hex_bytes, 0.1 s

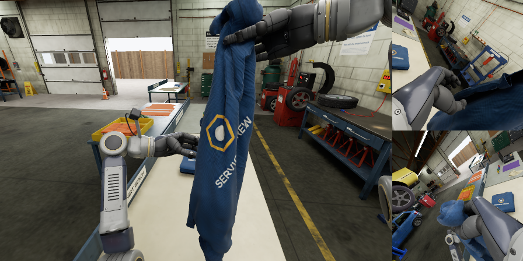R 63 -32 358, -97 25 -1, 0 1 100, 1, tips 15 36 124, 21 51 126, 2 52 126, -13 48 122, -28 88 110. L 12 249 431, 90 22 -37, -38 0 -93, 38, tips 15 -20 124, 21 -73 125, 4 -74 125, -12 -74 121, -28 -76 109. Base. Head 6 23. Camera 738, 0 39 92, 100 0 0

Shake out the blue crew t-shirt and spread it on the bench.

800800800800800800FFF8008008008008008008008008008008008008008008008087E584B8008008009A3800800800800800800800800800800800800800800800800800800800800
